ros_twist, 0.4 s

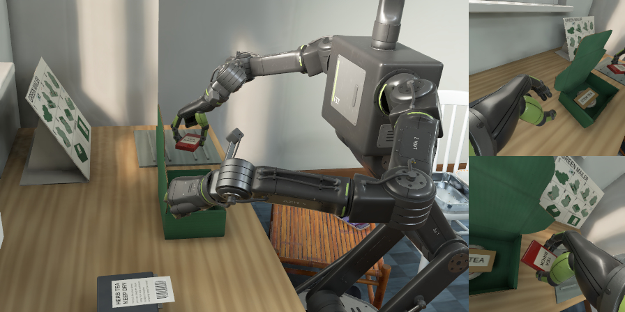R 473 -170 150, -1 0 -100, 89 -46 0, 50, tips 15 15 124, 24 80 125, 6 79 125, -10 43 56, -22 42 51. L 530 217 174, -23 -60 -77, -93 36 0, 28, tips 15 -25 125, 24 -68 125, 6 -69 126, -10 -40 66, -21 -39 60. Base. Camera 699 1161 739, -24 -87 -42, -97 23 7

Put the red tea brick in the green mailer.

right_twist: {linear: {x: 0.025, y: 0.232, z: -0.020}, angular: {x: 0.00, y: 0.01, z: 0.69}}
right_gripper: {position: 0.035}
right_thumb: {thumb_x: 0.000, thumb_y: 0.000, thumb_z: 0.000}
right_index: {index_x: 0.000, index_y: 0.000, index_z: 0.000}
right_middle: {middle_x: 0.000, middle_y: 0.000, middle_z: 0.000}
right_ring: {ring_x: 0.000, ring_y: 0.000, ring_z: 0.000}
right_little: {little_x: 0.000, little_y: 0.000, little_z: 0.000}
left_twist: {linear: {x: 0.000, y: 0.001, z: 0.000}, angular: {x: 0.00, y: 0.00, z: 0.00}}
left_gripper: {position: 0.029}
left_thumb: {thumb_x: 0.000, thumb_y: 0.000, thumb_z: 0.000}
left_index: {index_x: 0.000, index_y: 0.000, index_z: 0.000}
left_middle: {middle_x: 0.000, middle_y: 0.000, middle_z: 0.000}
left_ring: {ring_x: 0.000, ring_y: 0.000, ring_z: 0.000}
left_little: {little_x: 0.000, little_y: 0.000, little_z: 0.000}
cmd_vel: {linear: {x: 0.000, y: 0.000}, angular: {z: 0.000}}
